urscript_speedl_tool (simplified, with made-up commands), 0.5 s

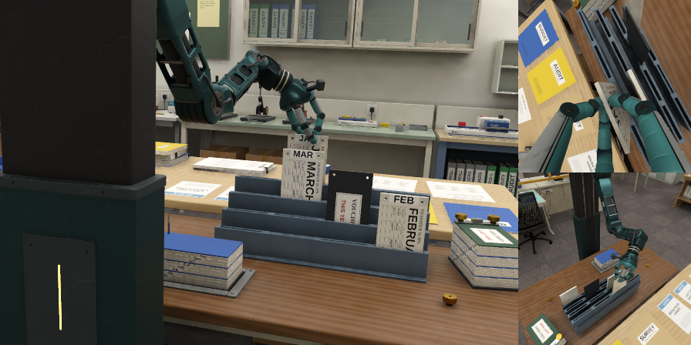R 151 170 1394, 46 89 -3, -86 43 -28, 5, tips 0 -8 153, 14 8 153, -7 4 153. Base. Camera 461, 1 19 98, 100 -4 0

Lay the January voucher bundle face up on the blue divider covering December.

speedl(in_tool([0.003, -0.008, -0.016, 0.00, 0.00, 0.00]), a=5)
rq_move(219)
set_thumb([0.000, 0.029, -0.020])
set_index([-0.031, -0.020, -0.031])
set_middle([0.034, -0.020, -0.033])
set_base([0.000, 0.000, 0.000])
